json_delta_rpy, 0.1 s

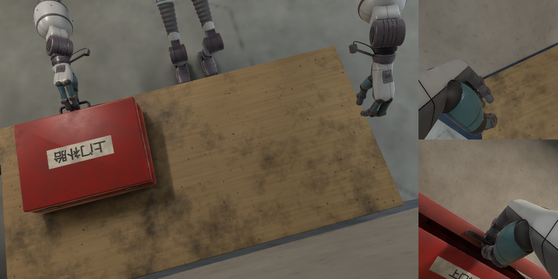R 540 -571 924, 80 -7 -59, 59 -4 81, 0, tips 22 52 152, 29 67 153, 6 65 153. L 907 424 993, 14 -14 -98, -99 1 -14, 22, tips 22 -37 153, 30 -80 154, 6 -79 154. Base. Camera 1165 -187 2020, -29 6 -96, 30 95 -4

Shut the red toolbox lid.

{"right": {"position": {"x": -0.2, "y": 0.1, "z": -1.6}}}
